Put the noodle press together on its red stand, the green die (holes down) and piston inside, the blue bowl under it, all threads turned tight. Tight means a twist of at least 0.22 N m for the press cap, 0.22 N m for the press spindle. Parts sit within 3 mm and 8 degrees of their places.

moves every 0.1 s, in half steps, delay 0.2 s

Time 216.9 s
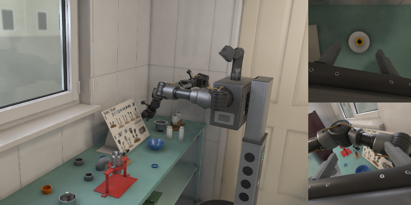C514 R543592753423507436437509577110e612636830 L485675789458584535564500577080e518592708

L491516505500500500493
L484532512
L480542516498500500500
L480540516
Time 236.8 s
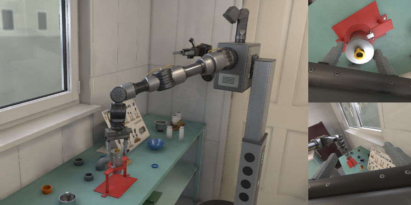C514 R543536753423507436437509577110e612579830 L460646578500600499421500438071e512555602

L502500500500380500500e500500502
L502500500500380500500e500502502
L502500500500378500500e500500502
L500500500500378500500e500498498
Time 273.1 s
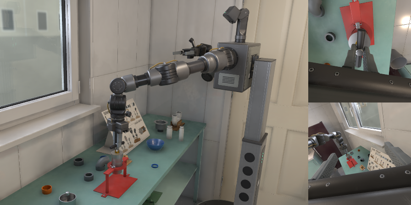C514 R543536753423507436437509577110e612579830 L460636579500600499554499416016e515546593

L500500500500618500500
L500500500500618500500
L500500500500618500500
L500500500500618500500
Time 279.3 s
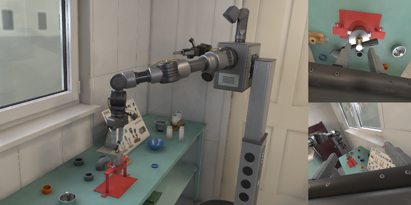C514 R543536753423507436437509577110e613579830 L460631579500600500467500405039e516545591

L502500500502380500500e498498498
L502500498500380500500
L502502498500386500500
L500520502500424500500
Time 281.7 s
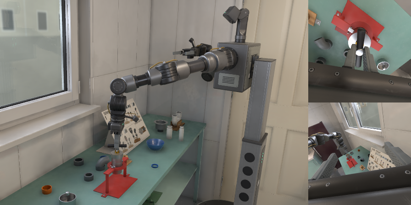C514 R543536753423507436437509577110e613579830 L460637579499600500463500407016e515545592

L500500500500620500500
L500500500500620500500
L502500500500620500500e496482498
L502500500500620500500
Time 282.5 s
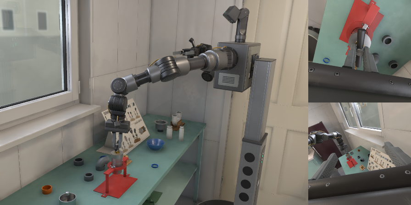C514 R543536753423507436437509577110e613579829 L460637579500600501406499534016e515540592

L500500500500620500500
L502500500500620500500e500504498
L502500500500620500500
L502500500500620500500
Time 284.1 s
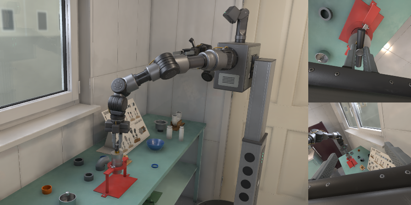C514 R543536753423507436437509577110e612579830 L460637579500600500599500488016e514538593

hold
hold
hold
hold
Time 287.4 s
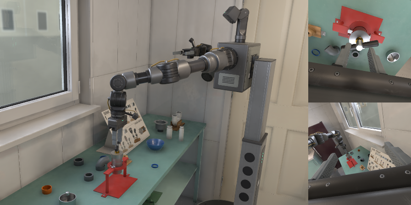C514 R543536753423507436437509577110e612579830 L460632579500600499485499401039e516545591

L502500500500378500500e500500500
L500500500500378500500
L500502500500386500500
L502520500500424500500e499512506
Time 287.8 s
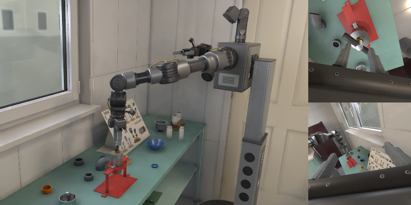C514 R543536753423507436437509577110e612579830 L460632579500600500562500422039e516545592

L502538500e495516509
L500532500
L500514500500500500500
hold
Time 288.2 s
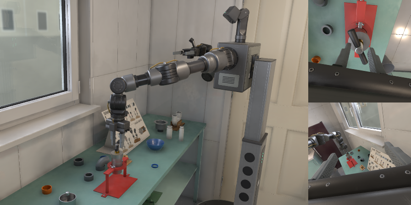C514 R543536753423507436437509577110e612579830 L460637579500600500585500447039e515548594

L502498500500500500460
hold
L500500500
hold
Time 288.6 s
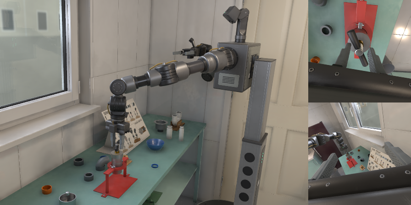C514 R543536753423507436437509577110e612579830 L460637579500600500585500447030e515548594

hold
hold
L500500500500508500500
L500500500500546500500
L500500500500590500500
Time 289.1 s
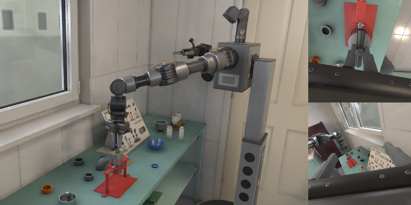C514 R543536753423507436437509577110e612579830 L460637579500600500584500446016e515548594

L500500500500616500500
L500500500500620500500
L500500500500622500500
L500500500500622500500
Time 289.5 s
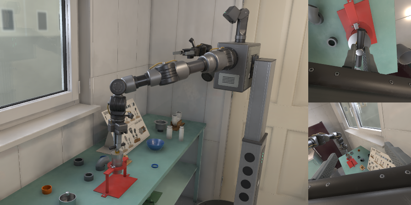C514 R543536753423507436437509577110e612579830 L460637579500600500540500408016e515547593

L500500500500620500500
L500500500500620500500
L500500500500622500500e498484498
L500500500500622500500
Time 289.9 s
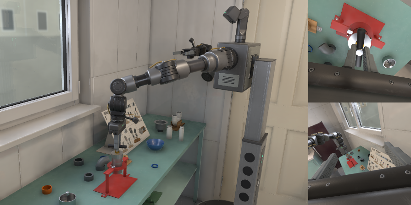C514 R543536753423507436437509577110e612579830 L460637579500600500450500414016e515545593

L500500500500620500500
L500500500500622500500
L500500500500622500500
L500500500500620500500
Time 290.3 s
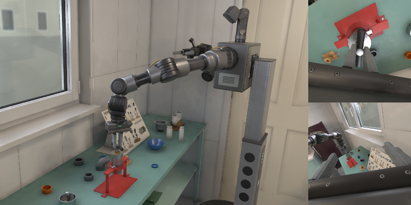C514 R543536753423507436437509577110e612579830 L460637579500600500405500469016e515542592

L500500500500622500500
L500500500500622500500
L500500500500622500500e500500502
L500500500500622500500
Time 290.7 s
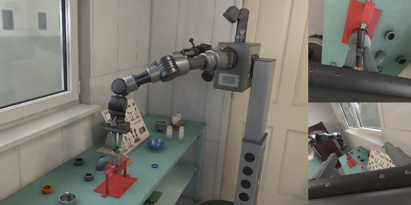C514 R543536753423507436437509577110e612579830 L460638579500600500419500559016e515540593

L500500500500620500500e500504502
L500500500500622500500
L500500500500622500500e500504502
L502500500500622500500
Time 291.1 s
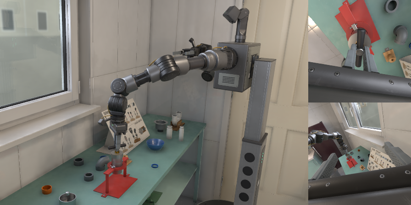C514 R543536753423507436437509577110e612579830 L460638579500600500489500599016e514540593

L502500500500622500500e502502498
L502500500500622500500
L500500500500622500500
L500500500500622500500
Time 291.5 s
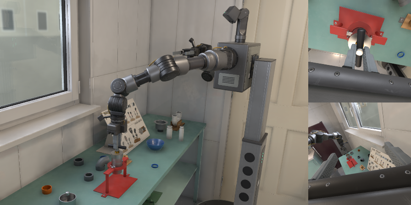C514 R543536753423507436437509577110e612579830 L460638579500600500558500581016e514540593

L500500500500622500500
L500500500500614500500
L500500500500576500500
L502500500500532500500
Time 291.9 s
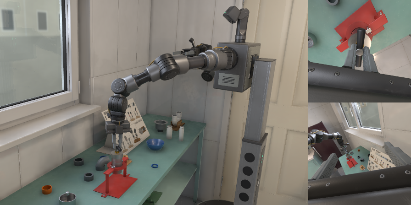C514 R543536753423507436437509577110e612579830 L460638579500600500599500512016e514538593

hold
hold
hold
L500500500500500500523
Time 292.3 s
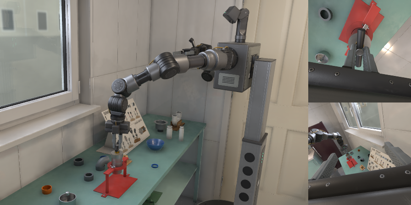C514 R543536753423507436437509577110e612579830 L460638579500600500599500488016e514537593

hold
hold
hold
hold
hold
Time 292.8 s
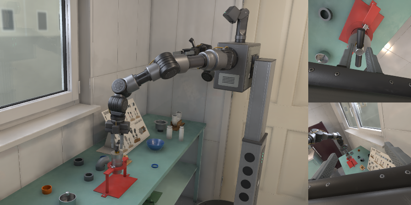C514 R543536753423507436437509577110e612579830 L460638579500600500599500488039e514537593

L502488500
L502468500
L500462500500476500500
L500476500500430500500
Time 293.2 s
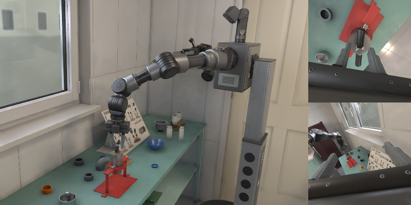C514 R542536753423507436437509577110e612579830 L460635579500600500599500488039e515536592

L500494500500394500500e502522496
L500500500500380500500
L502502498500378498500
L500500500500380500500
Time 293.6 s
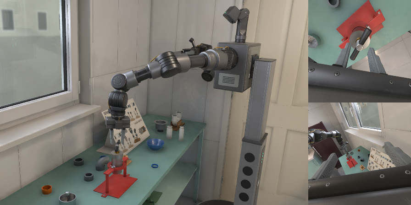C514 R543536753423507436437509577110e612579830 L460632579500600500588500547039e516538591

L502500502500380500500
L500498502500380500500
L500498500500378500500
L500500500500378500500
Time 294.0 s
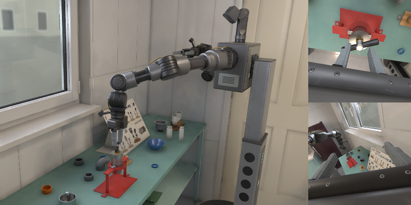C514 R543536753423507436437509577110e612579830 L460632579500600500514500599039e516540591

L500500500500380500500
L500500500500378500500
L500500500500380500500
L502500500500380500500
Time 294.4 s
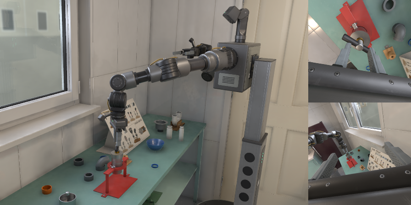C514 R543536753423507436437509577110e612579830 L460632579500600500436500577039e516543591

L502500500500380500500
L500500500500378500500
L500500500500378500500
L500500502500378500500
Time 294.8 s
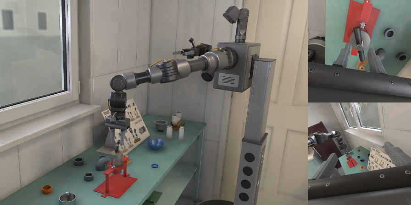C514 R543536753423507436437509577110e612579830 L460633578500600500400500504039e516545592

L500498500500380500500e498502502
L502498500500380500500
L500498500500378500500e502494500
L502500500500378500500
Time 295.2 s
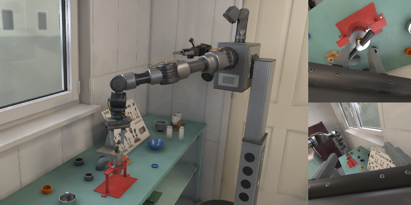C514 R543536753423507436437509577110e612579830 L460632579500600500429500429039e516546592

L500500500500378500500
L502500500500380500500e500500500
L500500500500378500500
L500498500502378500500e500494500
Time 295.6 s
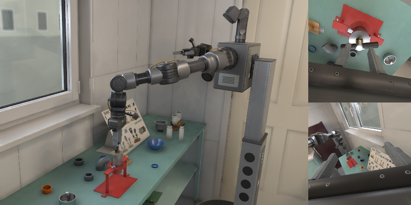C514 R543536753423507436437509577110e612579830 L460633579500600499494499400039e516546592

L502500500502378500500
L500500500500378500500
L500512500500404500500e499508506
L500532500500448500500
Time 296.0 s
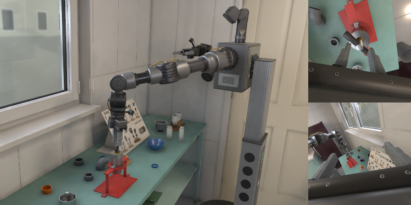C514 R543536753423507436437509577110e612579830 L460632579500600500570500429039e516546592

L502536500
L500524500
L500506500
hold
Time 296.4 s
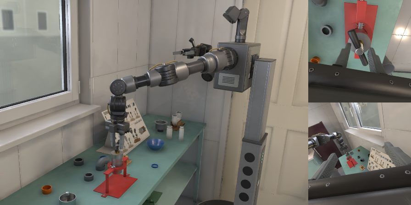C514 R542536753423507436437509577110e612579830 L460638578500600500585500447039e514549595

L502498500500500500460
hold
hold
hold
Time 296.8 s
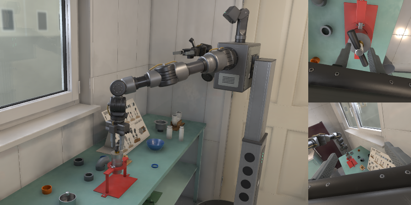C514 R543536753423507436437509577110e612579830 L460638579500600500585500447038e514549595

hold
hold
L500500500500524500500
L500500500500564500500
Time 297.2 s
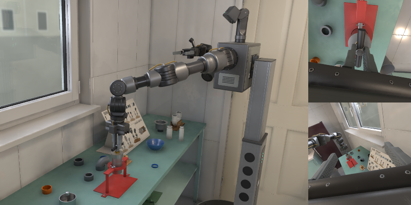C514 R543536753423507436437509577110e612579830 L460638579500600500585500447016e514549595

L500500500500600500500
L500500500500612502500
L500500500500614502500
L500500500500614500500
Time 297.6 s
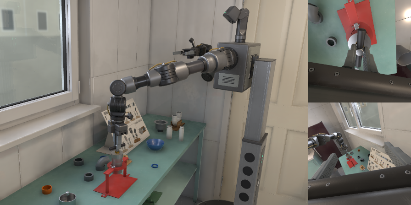C514 R543536753423507436437509577110e612579830 L460638579500600500534500406016e515548594

L500500500500614500500
L500500500500614500500
L500500500500614500500e498484498
L500500500500614500500
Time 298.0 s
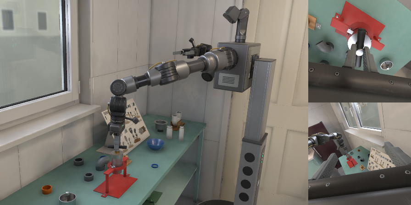C514 R543536753423507436437509577110e612579830 L460638579500600500467500406016e515546593

L500500500500614500500
L500500500500614500500
L500500500500614500500
L500500500500614500500
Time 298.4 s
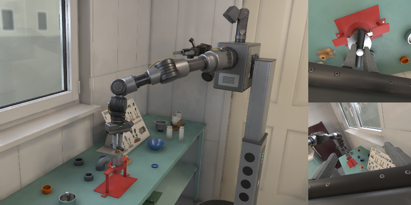C514 R543536753423507436437509577110e613579830 L460638579500600500406500466016e515543593

L500500500500614500500
L500500500500614500500
L500500498500598500500
L500500498500568500500
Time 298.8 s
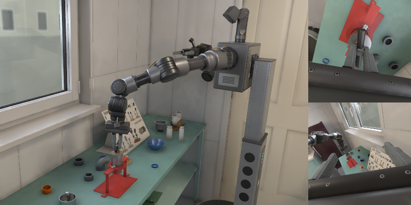C514 R543536753423507436437509577110e612579830 L460638579500600500406500534016e514541593

L502500500500546500500
L502500500500538500500
L502500500500536500500
L500500500500536500500e496506501
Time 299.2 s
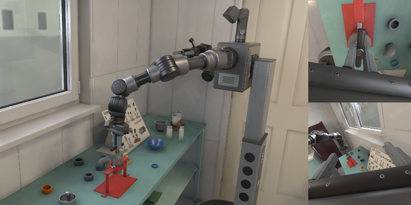C514 R543536753423507436437509577110e612579830 L460638579500600500426500567016e515540593

L500500500500538498500
L500500500500538500500
L500500500500532500500
L500500500500524500500
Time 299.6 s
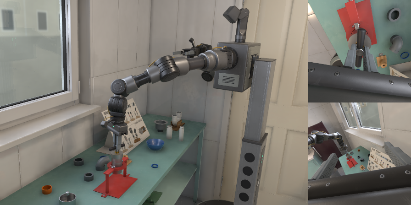C514 R543536753423507436437509577110e613579830 L460638579500600500447500585016e514541593

L500500500500518500500
L500500500500494500500
hold
hold
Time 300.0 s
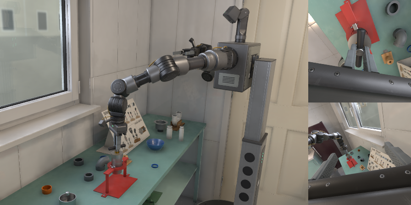C514 R543536753423507436437509577110e613579830 L460639579500600500452500588016e514541593

hold
hold
L500500500500500500523
hold
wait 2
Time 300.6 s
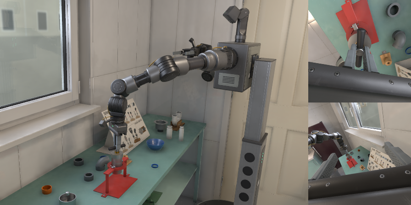C514 R543536753423507436437509577110e613579830 L460639579500600500449500586022e514541593

hold
hold
L502484500
L502454500
L502438516499504504500
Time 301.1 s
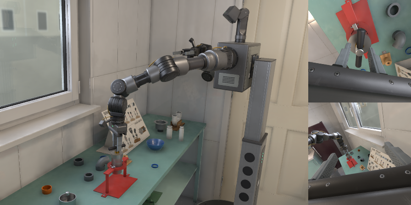C514 R543536753423507436437509577110e613579830 L460638579500600500449500586039e514540593

L504454551498512512500
L507480586498522518500
L511500606497526524500
L514508613497528526494
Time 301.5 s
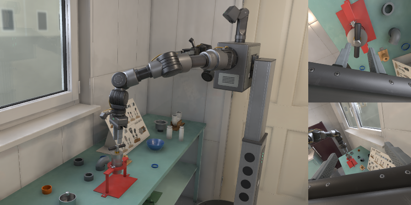C514 R543536753423507436437509577110e613580829 L460629587493600499456498590039e521534585

L518512615499528526500
L522512616501530524500
L526514614503530525500
L530514613505528525500
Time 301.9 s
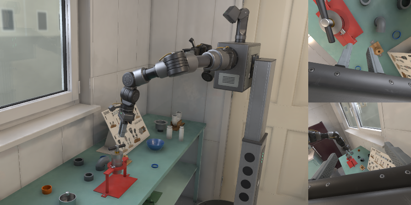C514 R543536753423507436437509577110e613579830 L463631610476597500475494597033e525534580

L534516611505528525500
L536518609507528525500
L538522612507530525500
L541524608509530523500
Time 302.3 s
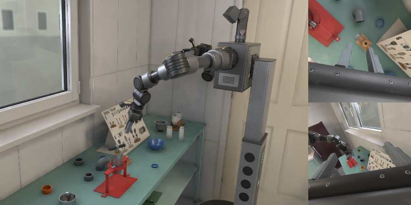C514 R543536753423507436437509577110e613579830 L469634632460591509496488599033e525537580

L545526607509530523500
L547530603511530524500e478530529
L550536601511530524500e478542533
L552542599513530524500e479558538
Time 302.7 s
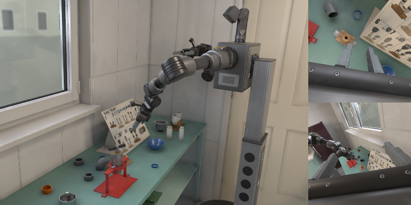C514 R543536753423507436437509577110e612579830 L477638651450584521515485598033e521542585

L557548594513528522500
L558554586515528522500e497594540
L559560578517530522500e507606543
L558568568517530522500e515608544
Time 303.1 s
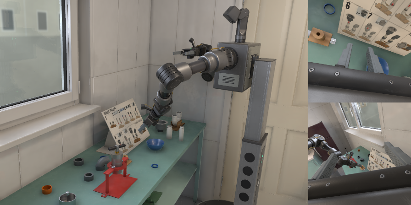C514 R543536753423507436437509577110e612579830 L487647670444574538536481591033e517556593

L555570557518528520500e516600546
L549564545516524516500
L538554533512520514500
L524534519507512509500
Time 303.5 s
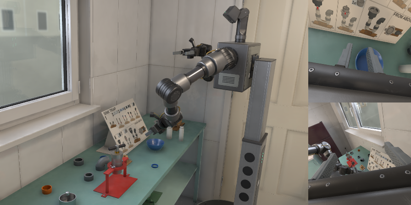C514 R543536753423507436437509577110e613579830 L498660683444561556555477580033e520575602

L513518510503506504500
hold
hold
hold
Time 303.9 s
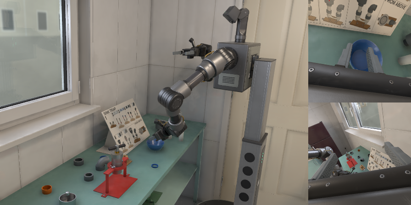C514 R543536753423507436437509577110e612579830 L503666687446556563562476575033e522581605

L492520501500500500494
L483542504
L479554507
L481552508
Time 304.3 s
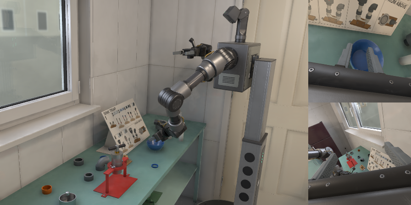C514 R543536753423507436437509577110e613579830 L501671687446555563562476575027e523583607

L483544508
L487536506
L493520505
hold
